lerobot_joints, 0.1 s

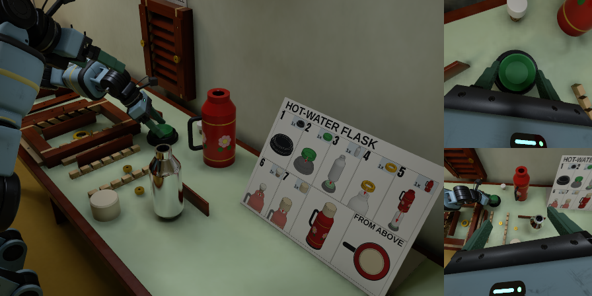R joints 62 88 21 135 -79 89 26, 374 -352 406, 74 19 -65, 35 -93 13, 110. L joints 90 3 -69 77 -144 72 38, 619 -87 45, 51 -29 -81, -49 -87 0, 71. Torso joints 392. Base. Camera 121 -1189 740, 47 70 -54, 83 -56 0
{"right_j1.pos": 62.2, "right_j2.pos": 87.9, "right_j3.pos": 21.4, "right_j4.pos": 135.1, "right_j5.pos": -78.6, "right_j6.pos": 88.7, "right_j7.pos": 25.5, "right_grip.pos": 100, "left_j1.pos": 89.8, "left_j2.pos": 2.9, "left_j3.pos": -69.3, "left_j4.pos": 77.2, "left_j5.pos": -143.7, "left_j6.pos": 71.6, "left_j7.pos": 38.3, "left_grip.pos": 64, "t1.pos": 392.3, "forward.pos": 0.0, "left.pos": 0.0, "turn_left.pos": 0.0}

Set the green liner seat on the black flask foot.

{"right_j1.pos": 62.2, "right_j2.pos": 87.9, "right_j3.pos": 21.4, "right_j4.pos": 135.1, "right_j5.pos": -78.6, "right_j6.pos": 88.7, "right_j7.pos": 25.5, "right_grip.pos": 100, "left_j1.pos": 89.8, "left_j2.pos": 3.0, "left_j3.pos": -69.3, "left_j4.pos": 77.2, "left_j5.pos": -143.7, "left_j6.pos": 71.6, "left_j7.pos": 38.3, "left_grip.pos": 81, "t1.pos": 392.3, "forward.pos": -0.2, "left.pos": -0.1, "turn_left.pos": 0.0}
